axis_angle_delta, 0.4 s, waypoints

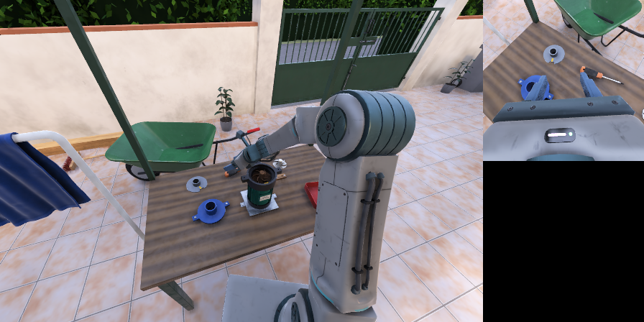R 560 270 225, 31 64 -70, 90 -43 1, 66. Base. Head 7 42. Camera 6 160 751, 73 9 -67, 12 -99 0

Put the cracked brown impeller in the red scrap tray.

position: -2.8 -13.2 3.0; rotation: -0.07 -0.01 -1.00 8.6
base: 0.0 0.0 0.0
head: -0.1 0.0
